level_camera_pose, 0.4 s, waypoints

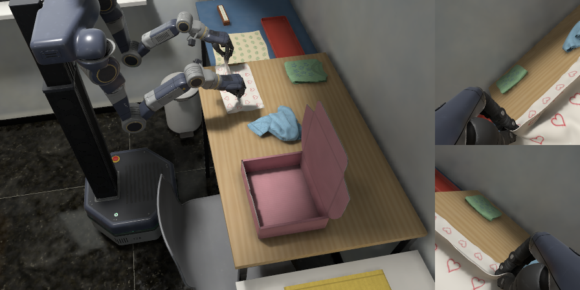R 69 1055 1121, 32 94 11, 89 -34 29, 0, tips 16 42 124, 24 48 125, 6 48 126, -10 43 56, -22 42 51. L 28 1055 1357, 34 94 -3, -94 34 6, 0, tips 14 -44 124, 24 -47 125, 7 -51 126, -10 -43 56, -22 -42 51. Base. Camera 1996, -1 78 63, 100 1 0
R517764530532594511589466529000t500500500i500500500m500500500r500500500l500500500 L507764589534594497406534506000t500500500i500500500m500500500r500500500l500500500 B500500500

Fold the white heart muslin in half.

R526769532512599504595487527000t506540476i492480489m496479485l501499500 L516769591513599500401513502000t508459475i492520489m497522485l501501501
